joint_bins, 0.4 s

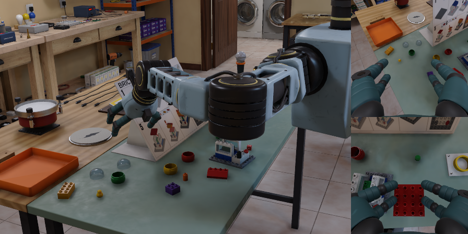R joints 63 61 -88 127 -141 65 -28, 458 -172 88, 49 11 -87, 23 -97 1, 38, tips 19 -27 111, 19 27 112, -19 30 114, -19 -32 115. L joints 78 110 -79 134 -93 44 -82, 442 358 260, 66 -22 -72, -32 -95 0, 85, tips 19 51 131, 19 -50 131, -19 -50 131, -19 50 131. Torso joints 704. Base. Camera -382 1065 669, 64 -68 -35, -74 -67 -4

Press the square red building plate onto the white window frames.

128 67 132 110 120 176 173 88 128 128 128 128 128 128 128 128 128 128 129 128 128 128 128 128 128 128 128 194 128 128 128 128 128 128 128 128 128 128 128 128 128 128 128 128
